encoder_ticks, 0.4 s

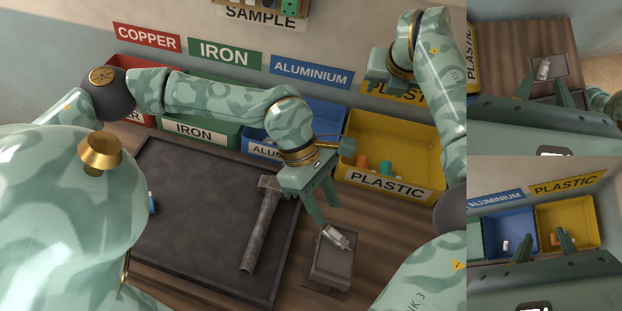R joints 120 25 -101 54 -109 82 -3, 736 -217 254, 50 7 -86, 16 -99 1, 48. L joints 110 -4 -98 72 -76 65 -55, 468 -194 152, -14 -56 -81, -97 25 0, 40. Torso joints 264. Base. Camera 86 -189 711, 58 29 -76, 45 -89 0
3415,2327,897,2662,812,2983,2013,48,3302,2006,938,2866,1188,2786,1420,40,264,0,0,2048

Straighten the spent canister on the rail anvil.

3415,2327,897,2662,812,2983,2012,48,3299,1985,944,2823,1202,2835,1333,40,264,0,0,2048
